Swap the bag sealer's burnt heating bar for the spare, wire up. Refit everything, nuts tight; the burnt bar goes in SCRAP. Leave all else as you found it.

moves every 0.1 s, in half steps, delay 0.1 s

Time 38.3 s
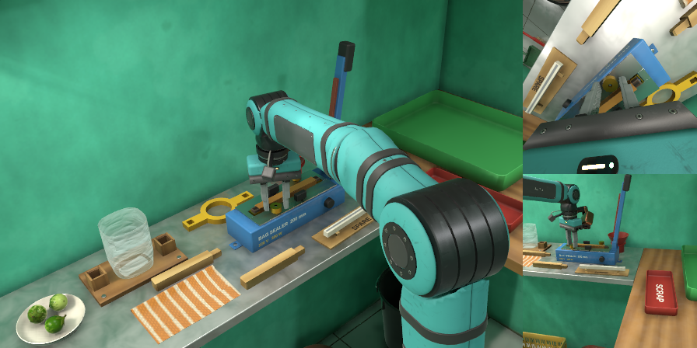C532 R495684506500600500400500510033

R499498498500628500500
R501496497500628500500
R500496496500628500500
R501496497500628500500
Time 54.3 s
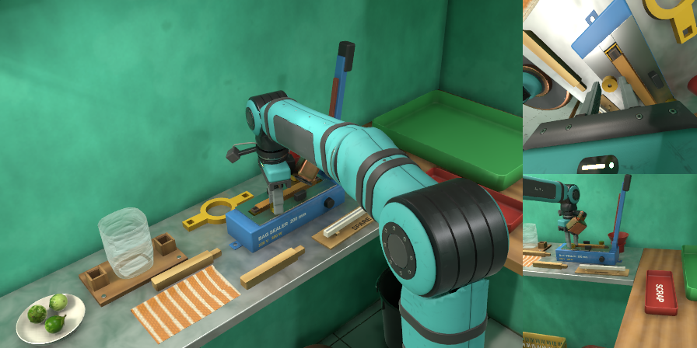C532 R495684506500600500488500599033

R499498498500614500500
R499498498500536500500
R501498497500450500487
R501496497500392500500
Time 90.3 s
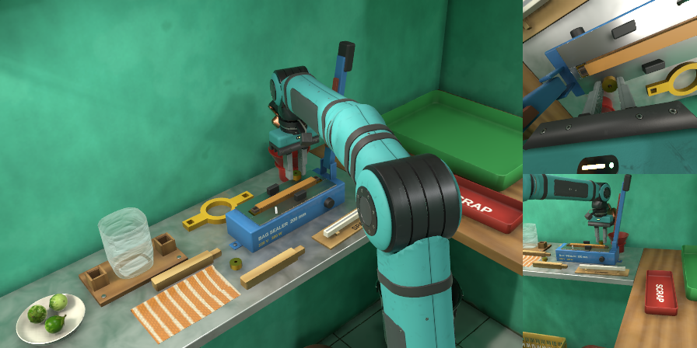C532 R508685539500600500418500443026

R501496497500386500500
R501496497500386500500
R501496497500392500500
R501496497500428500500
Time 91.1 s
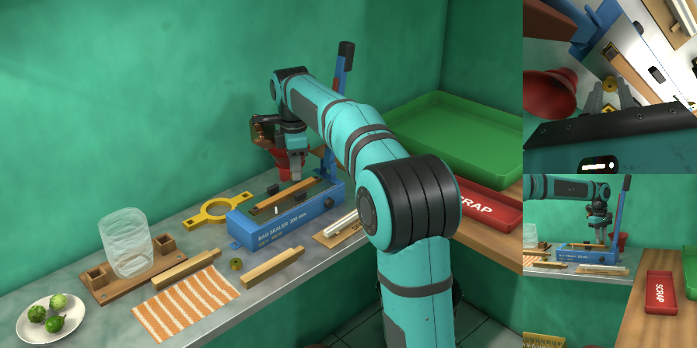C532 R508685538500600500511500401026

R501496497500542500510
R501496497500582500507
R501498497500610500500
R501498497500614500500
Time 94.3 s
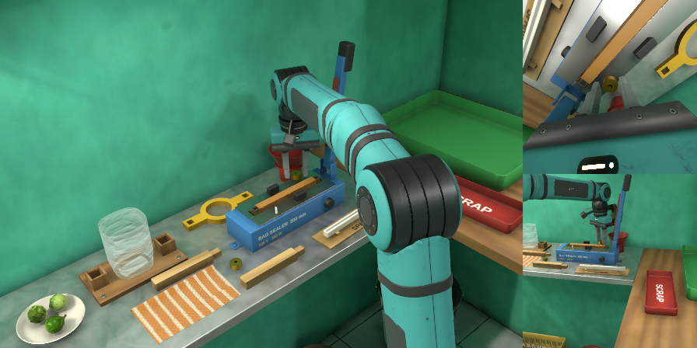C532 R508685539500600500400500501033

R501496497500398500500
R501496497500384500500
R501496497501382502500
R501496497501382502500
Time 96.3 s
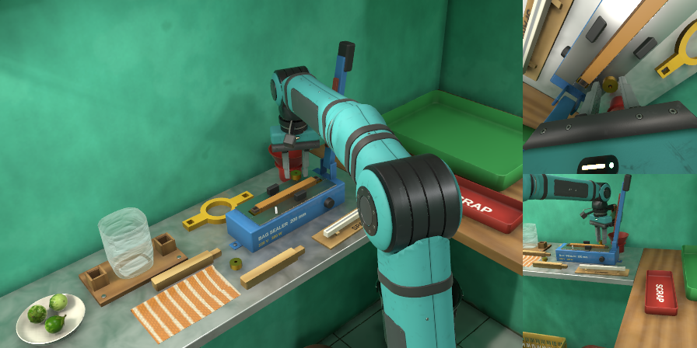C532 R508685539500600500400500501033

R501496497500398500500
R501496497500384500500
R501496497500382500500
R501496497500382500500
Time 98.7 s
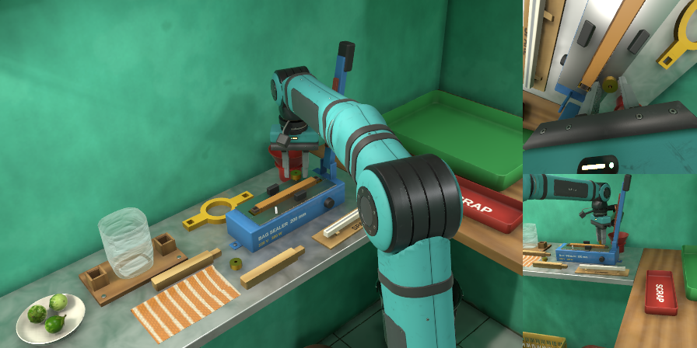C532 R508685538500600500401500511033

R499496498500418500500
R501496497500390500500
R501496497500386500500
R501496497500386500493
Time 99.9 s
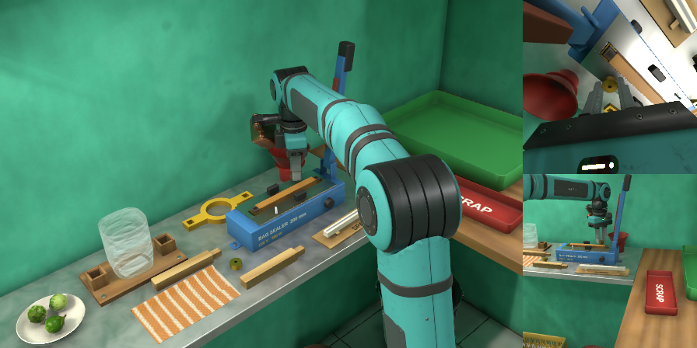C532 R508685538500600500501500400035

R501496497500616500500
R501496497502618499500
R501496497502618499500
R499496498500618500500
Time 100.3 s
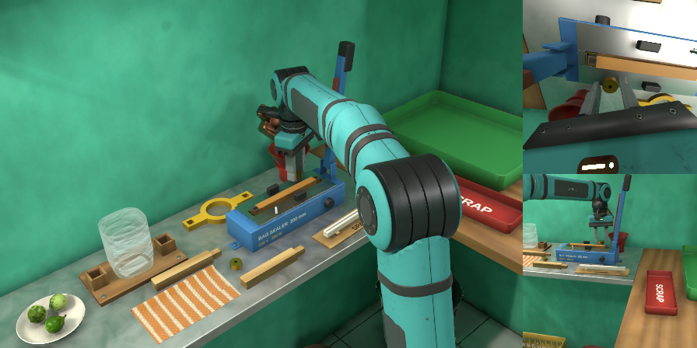C532 R508685539500600500433500426033

R499496498500618500500
R501498497500618500500
R500496496502604499500
R501496497502534499500
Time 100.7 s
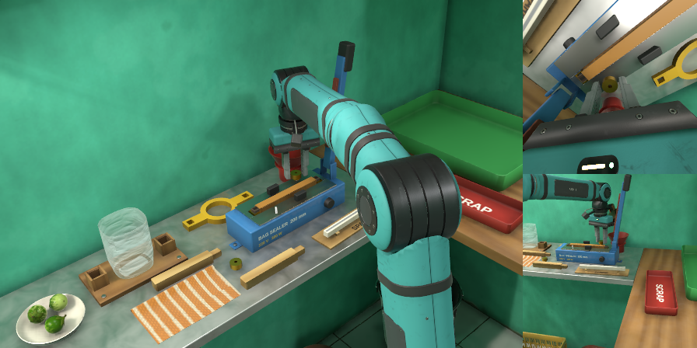C532 R508685538500600500400500493033

R499496498500452500487
R501498497500398500500
R501498497500382500500
R501498497500382500500
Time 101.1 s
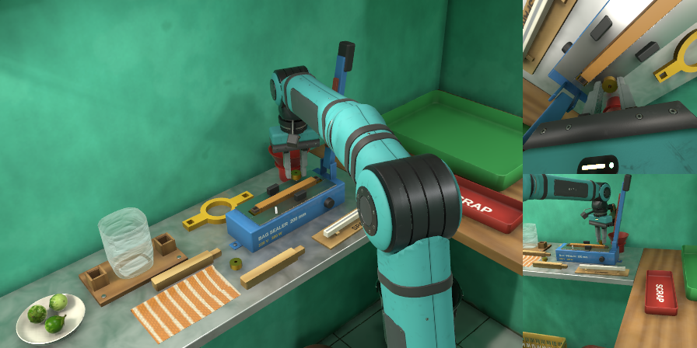C532 R508685538500600500403500475026

R501498497500382500500
R501498497500382500493
R501498497500382500504
R501498497500382500500
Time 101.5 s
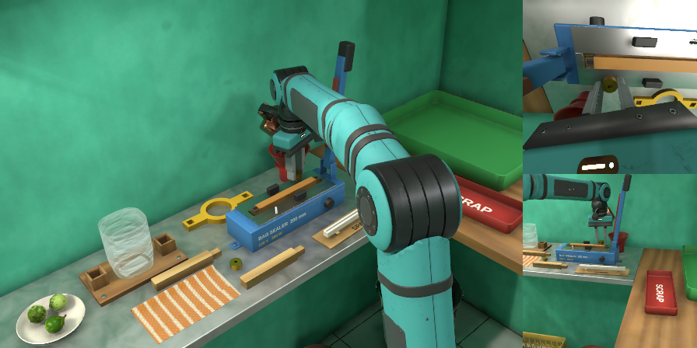C532 R508684538500600500448500414026

R501498497500396500500
R501498497500468500500
R501498497500548500510
R501498497500600500507
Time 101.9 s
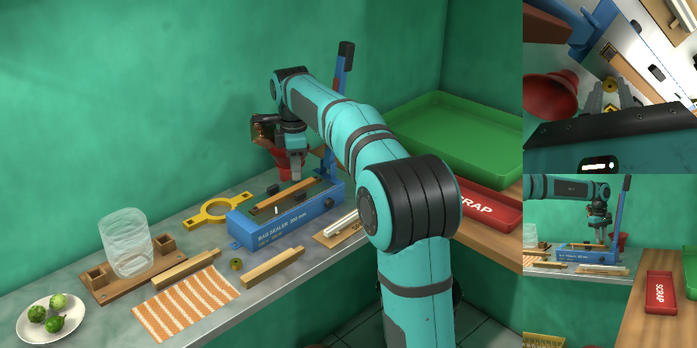C532 R508684538500600500505500400026

R501498497500616500500
R501496497500618500500
R501496497500618500500
R499496498502618499500
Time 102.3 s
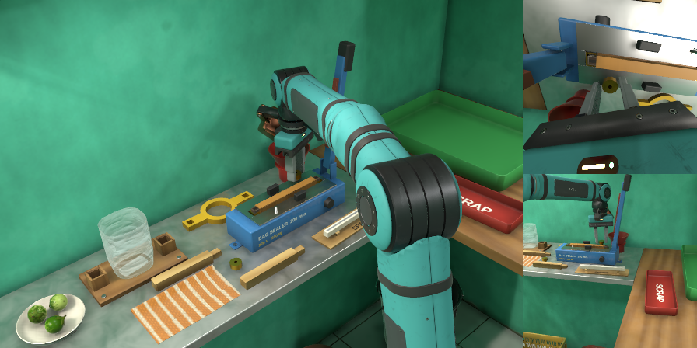C532 R508685538500600500440500420033

R499496498502618499500
R501496497500618500500
R501496497500604500500
R501498497500532500500
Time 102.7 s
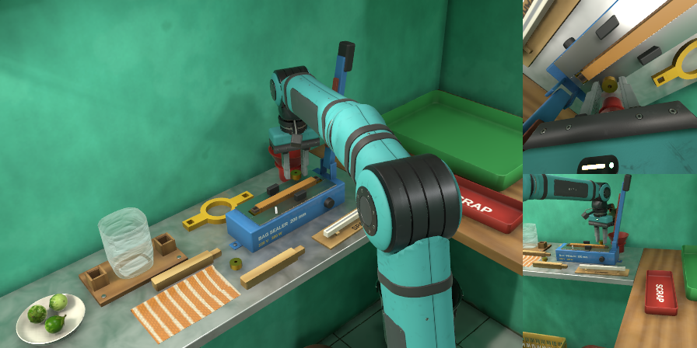C532 R508685539500600500400500493033

R499498496502452499487
R501498497500398500500
R501496497500384500500
R501496497500382500500
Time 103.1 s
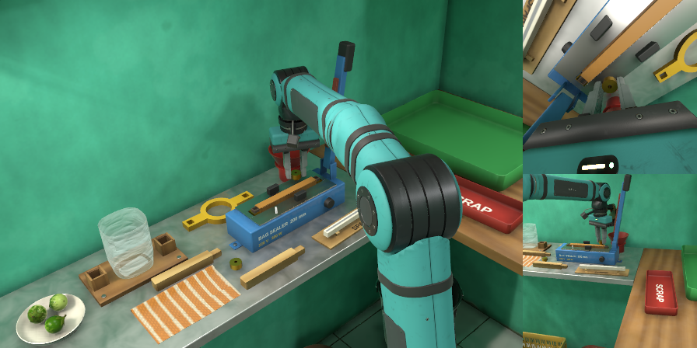C532 R508685539500600500406500465026

R501496497500382500493
R501496497500382500504
R501496497500382500500
R501496497500382500500
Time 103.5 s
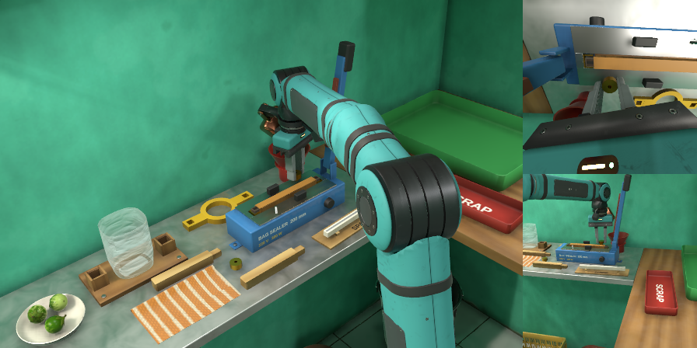C532 R508685538500600500448500415026

R501496497500394500500
R501496497500462500500
R501496497500538500510
R501496497500590500507
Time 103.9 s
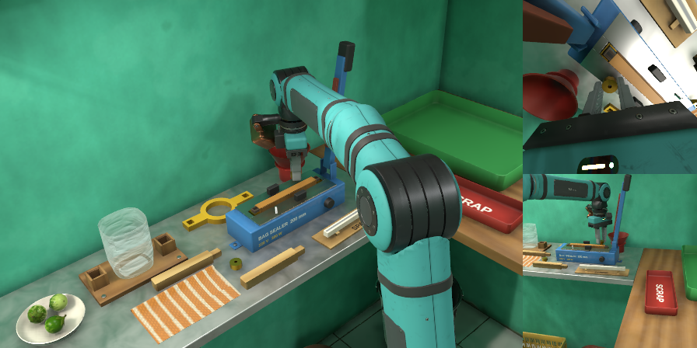C532 R508685538500600500507500400026

R501498497500604500500
R501498497500604500500
R501498497500590500500
R501496497500522500500
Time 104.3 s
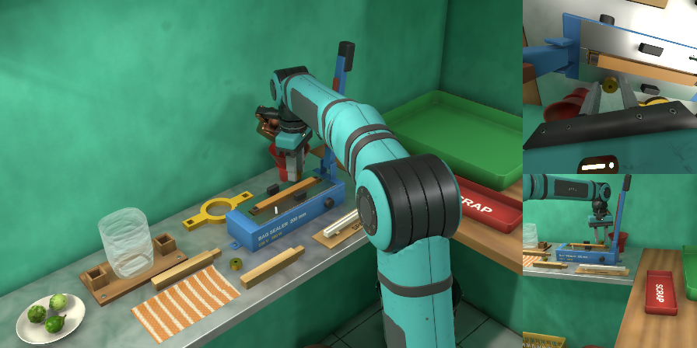C532 R508685538500600499441500419033

R499496498502444499487
R499496498503392501500
R499496498501380502500
R501494497500404500500
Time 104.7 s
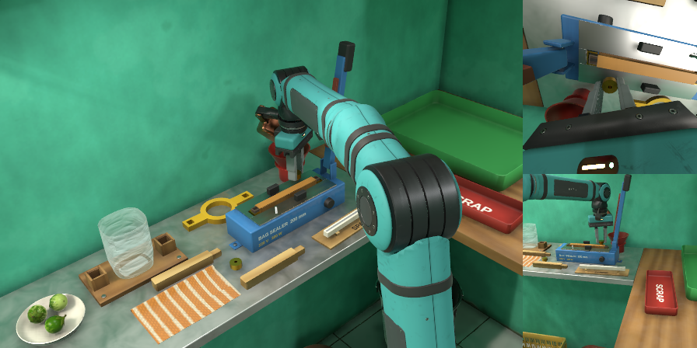C532 R508685538500600500471500404026

R501492497500434500494
R501492497500468500500
R501494497500488500500
hold
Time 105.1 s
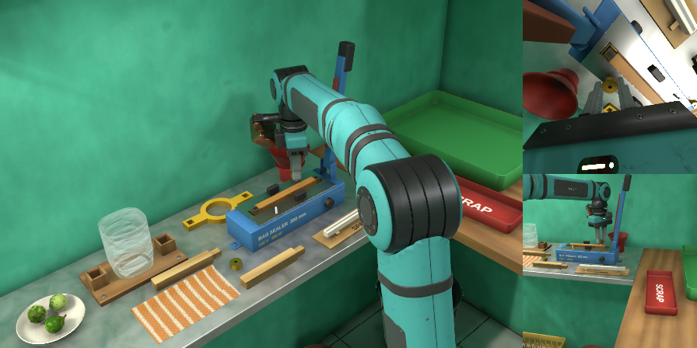C532 R508684538500600500510500401026

hold
R501482497
R499464496
R489440489500508500500
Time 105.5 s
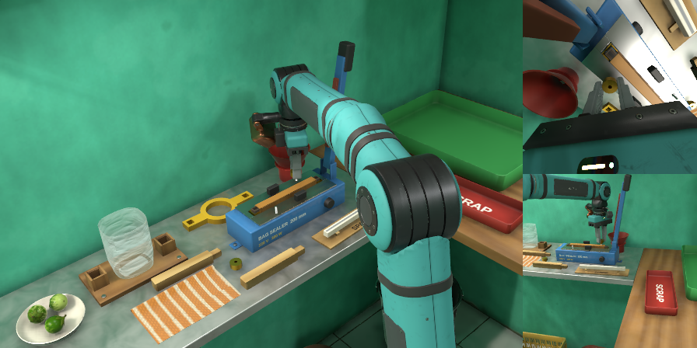C532 R508681539500600500510500401026

R475430480500518500500
R443446458500540500500
R414472439500560500500
R393494426500572500500
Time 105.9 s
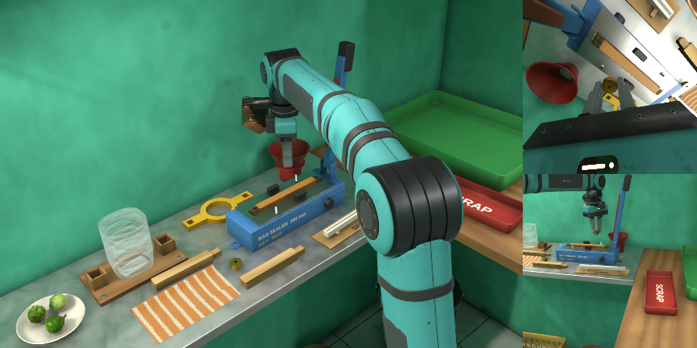C532 R501672534500600500493500400026

R388504424501576502500
R386508424501578502500
R386508424501578502500
R387506426500578500500
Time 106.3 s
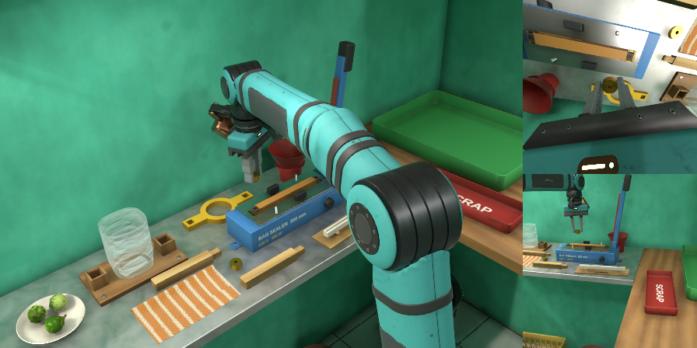C532 R478674518500600500441500419026

R389510425500576500500
R398528431500572500500
R411552438501562502500
R439580455499544503500
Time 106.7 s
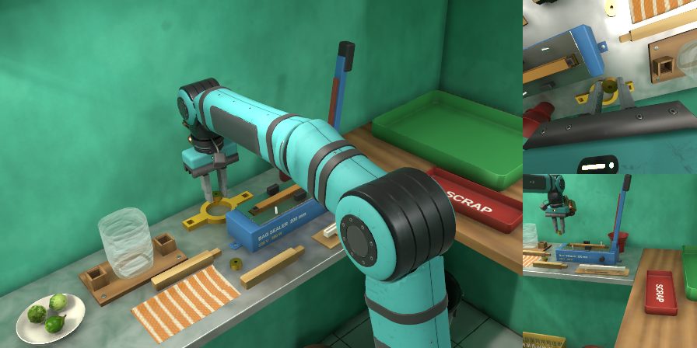C532 R460678506501600500413501450026

R465596471499526503500
R486592486500514500500
R493576494
R499554496
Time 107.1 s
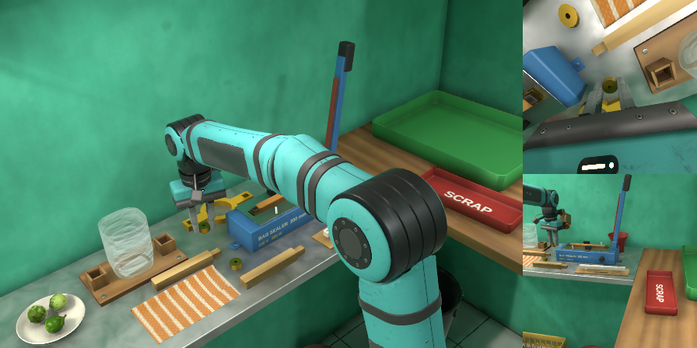C532 R454696502501600500406500466026

R501538497
R501518497501500502500
R501504497501500502511
hold
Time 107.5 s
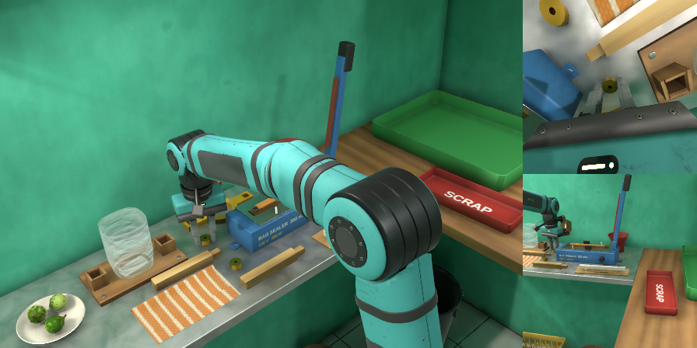C532 R454702501500600500406500466026

hold
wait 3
R499476498
R501450497500500500503
R502412499502504499500
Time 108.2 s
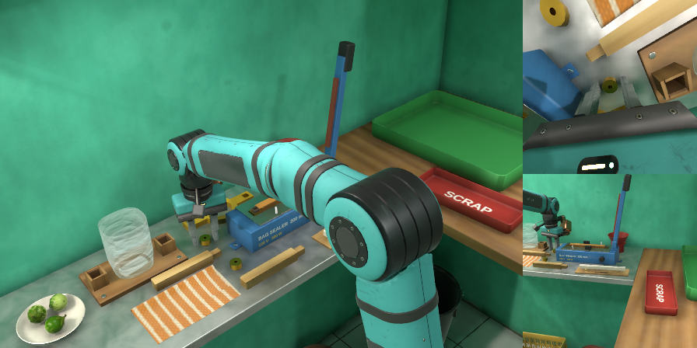C532 R454701501500600500406500466037

R504390500504512500516
R512394504514534503500
R525418509523554504516
R550448519531570503500
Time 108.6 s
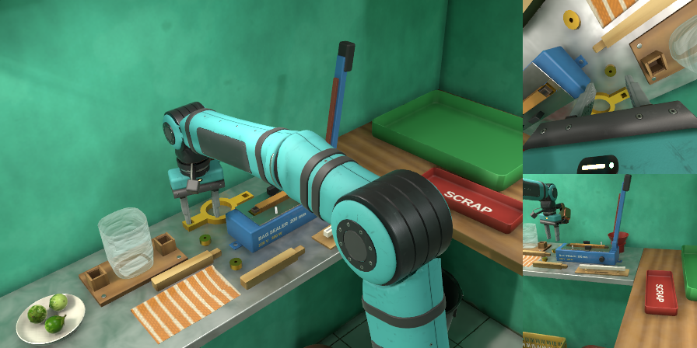C532 R454684502499600503403500474054

R574474531534576499514
R602484541535578495500
R620488549533576491507
R627488549531576486500
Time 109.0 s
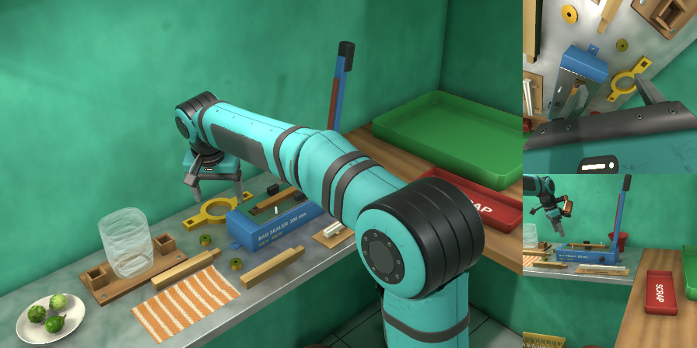C532 R470676509507597525404500528091

R623494544528574483500
R606498534525568482500
R585500525519556482500
R560502515514542486500
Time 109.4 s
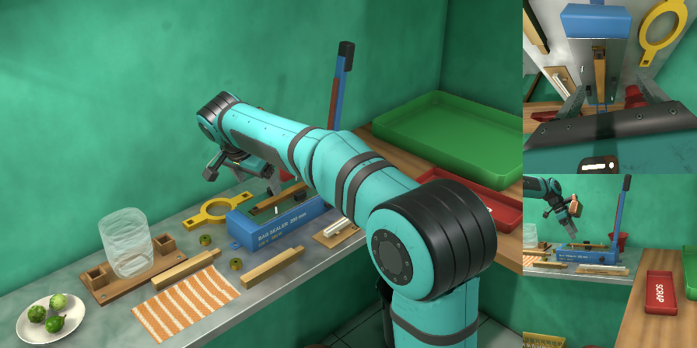C532 R489676517527591533423500564091

R540502508508528488500
R522500502
R508498499501506497500
hold
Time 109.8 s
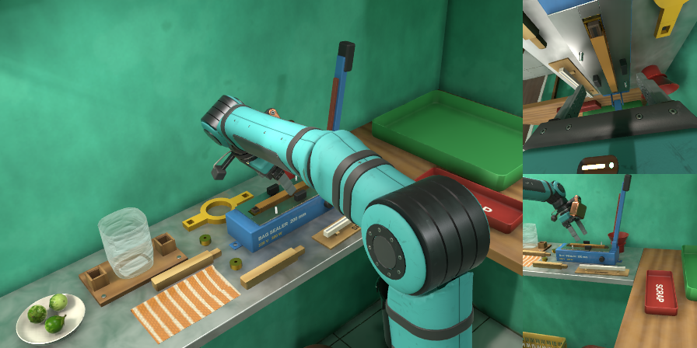C532 R498676519540586531438500579091

hold
hold
R504504500
R508512503
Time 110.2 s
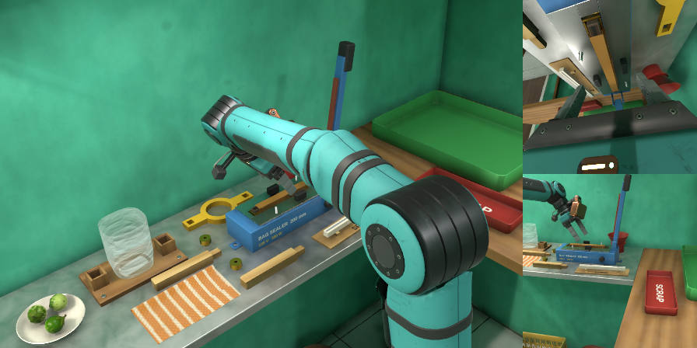C532 R498677519540586531439500579091

R513522506
R514526508
R516528509
R516526509
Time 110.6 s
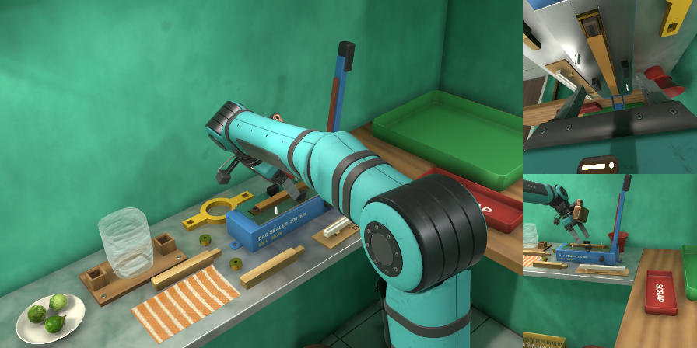C532 R500682521540586531439500579091

R513522506
R510516503
R505510502
R504506500
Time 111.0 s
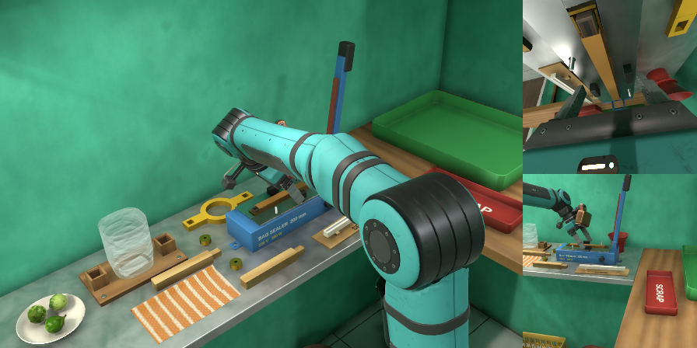C532 R502685522540586531439500579091

hold
R501498497
hold
R499496498500500500475
hold
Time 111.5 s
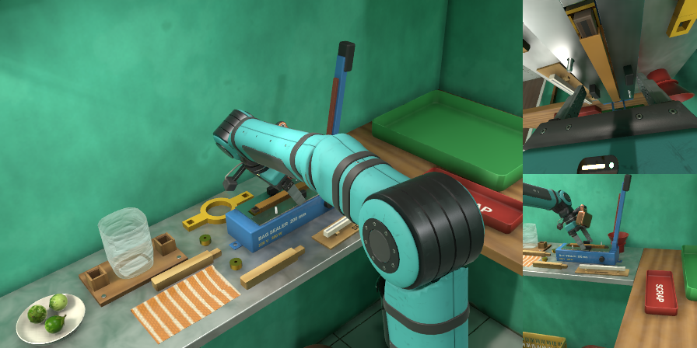C532 R502686523540586531439500579091

hold
hold
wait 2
R501482497
R501464497
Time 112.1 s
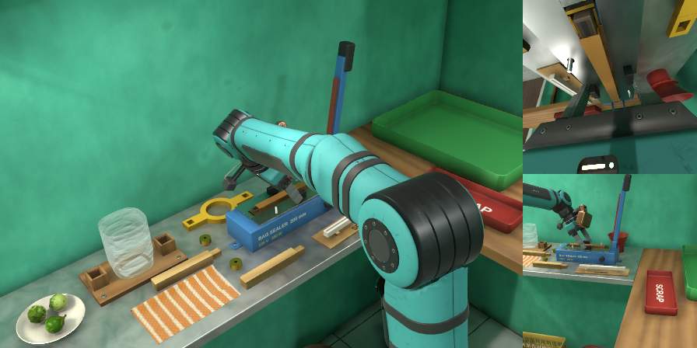C532 R502686523540586531439500579076

R501440497
R502420495
R506394489502498499500
R512376480
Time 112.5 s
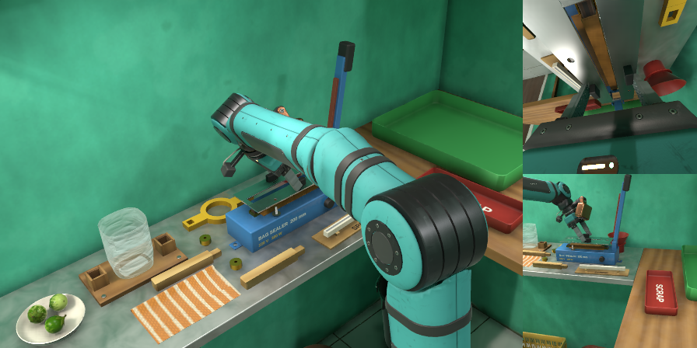C532 R502672522540586531439500579076

R525372460502494499500
R540390437500490500500
R558436413500484500500
R573484401500480500500
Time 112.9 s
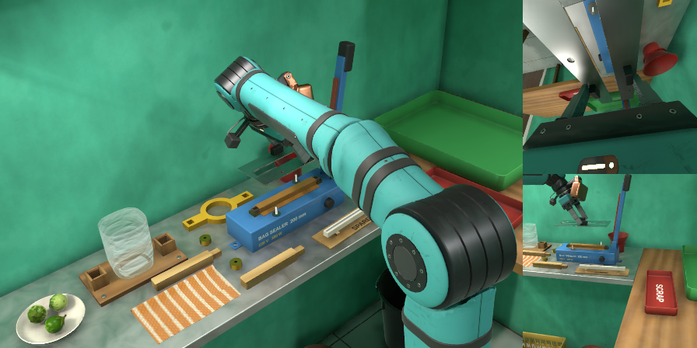C532 R509653512538586534434500575076

R591524415500476500500
R605542444500470500500
R610550495500468500500
R609548541499466498500
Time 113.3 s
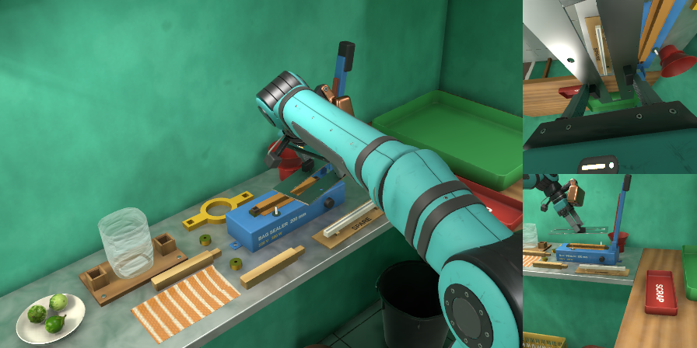C532 R528659502531586540421499562076

R600542579499464498500
R591536600502460499500
R578532611502456499500
R570528619502454499500
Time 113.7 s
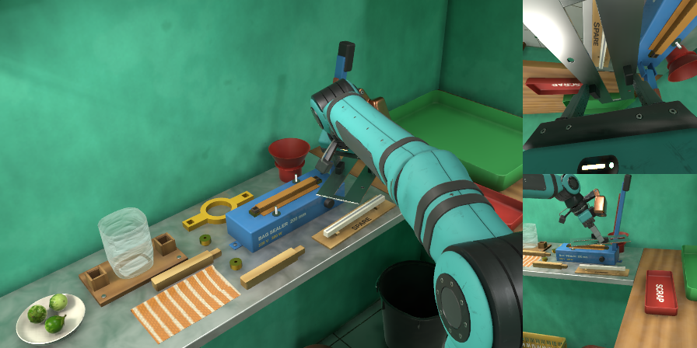C532 R545668519520586546408500539076

R562526624502450499500
R557524628503446501500
R551522630503442501500
R546522632503440501500
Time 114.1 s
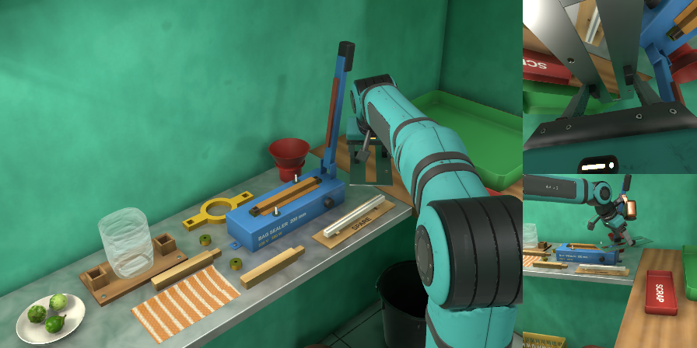C532 R554672540505586550401500511076

R541524632502440499500
R539526631502440499500
R537534627503440501500
R537546621503442501500
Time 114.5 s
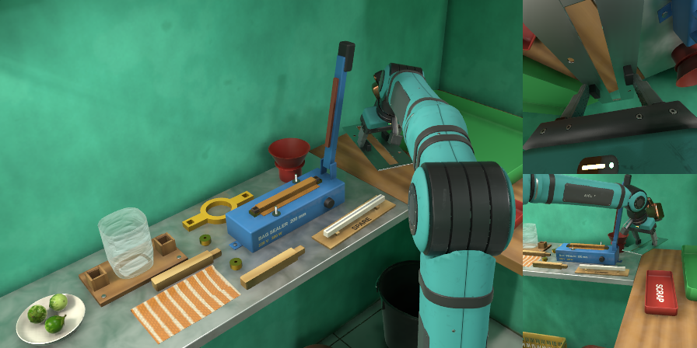C532 R562679567484586548406500467076

R534562607503448501500
R528576588500456500500
R519578559500470500500
R511572532503484501500
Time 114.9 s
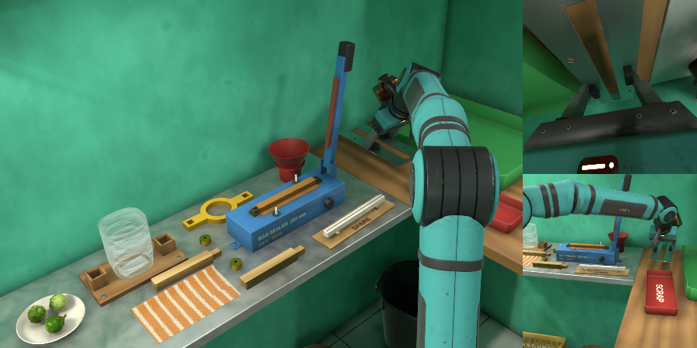C532 R567693585470586541419500441076

R504554509503494501500
R504538500
R501520497
R501506497500500500517
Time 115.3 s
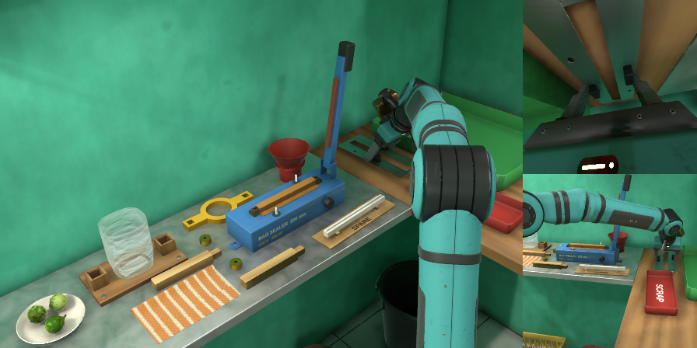C532 R568702587469586541421500439076

hold
hold
hold
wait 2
R501476497
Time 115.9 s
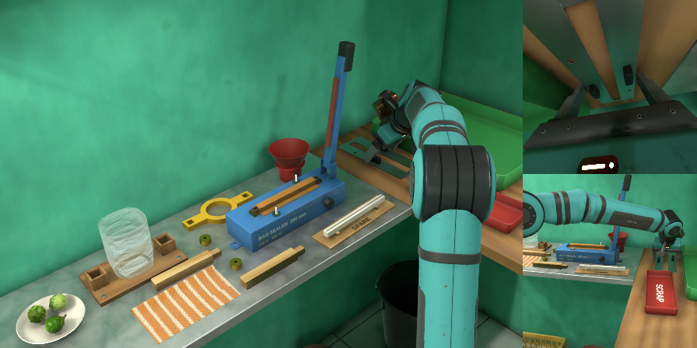C532 R568702587469586541421500439093

R500454494500502500493
R493428466500512500500
R483420434500526500484
R475432398500540500500
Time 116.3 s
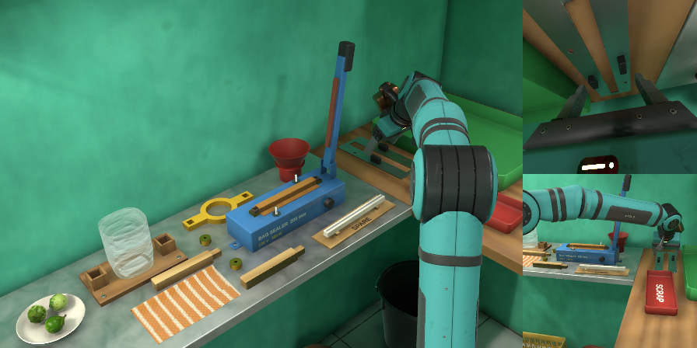C532 R567691582472586543417500445076

R469452377500548500489
R463470366500556500500
R457472364500560500488
R450470367499564498500
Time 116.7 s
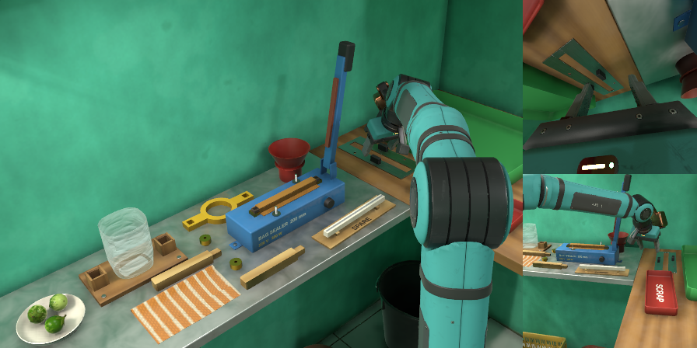C532 R560684558488586550403500477053

R445466371499566498489
R439464382500566500500
R432464392500566500493
R417468404498566501500
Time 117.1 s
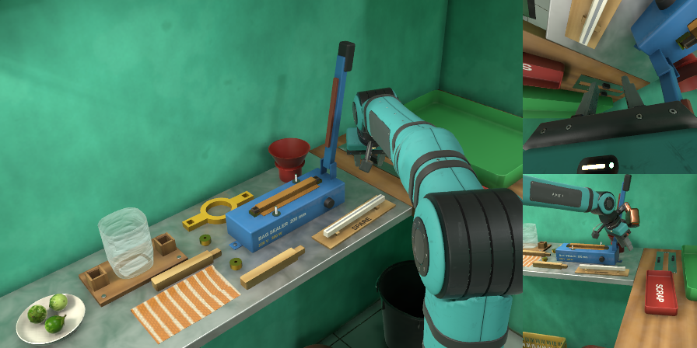C532 R551679538507586551401500513035

R398472415498566501500
R380480435498562501500
R368486455500556500500
R362496472498548501500
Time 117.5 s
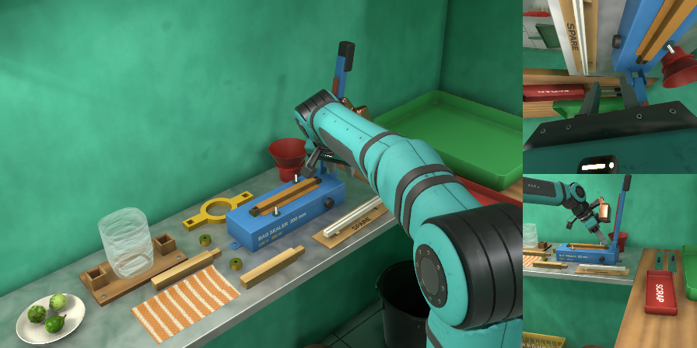C532 R528674522529585543417500556035

R362502483498544501497
R373506490498538501500
R391508491498532501500
R420510493498522501500
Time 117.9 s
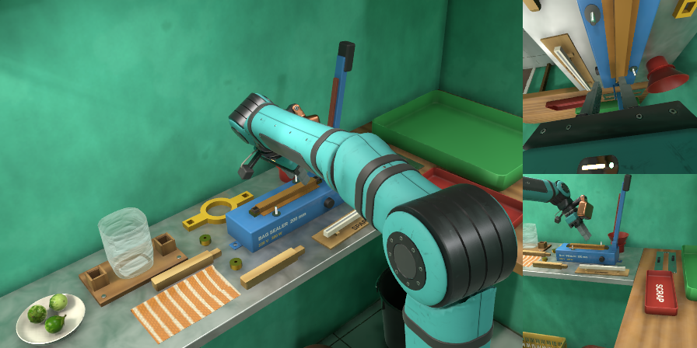C532 R505675520539585535434500575032

R447512495499514503500
R473508496499508503500
R490504497
hold
